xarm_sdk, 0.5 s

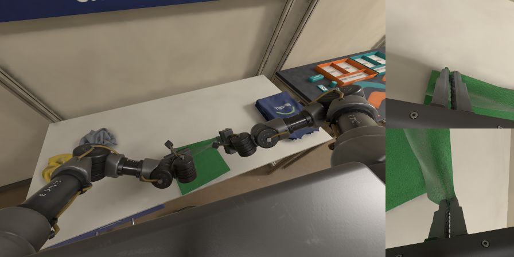R 457 -248 973, 63 13 -77, 75 15 64, 4. L 438 -5 989, 72 14 -68, 20 -98 0, 6. Base. Head -14 54. Camera 121 -19 1605, 56 -14 -81, -25 -97 0
right.set_servo_cartesian([457.2, -247.7, 973.5, 139.9, 0.0, 101.4])
right.set_gripper_position(32)
left.set_servo_cartesian([438.1, -5.0, 988.6, 179.6, -47.0, 11.8])
left.set_gripper_position(45)
base.move(0.0, 0.0, 0.0)
head.move(-14.2, 54.4)

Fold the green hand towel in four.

right.set_servo_cartesian([407.5, -257.7, 920.0, 141.3, 0.0, 101.4])
right.set_gripper_position(0)
left.set_servo_cartesian([376.5, -17.3, 930.8, 180.0, -44.9, 11.5])
left.set_gripper_position(56)
head.move(-14.3, 54.4)
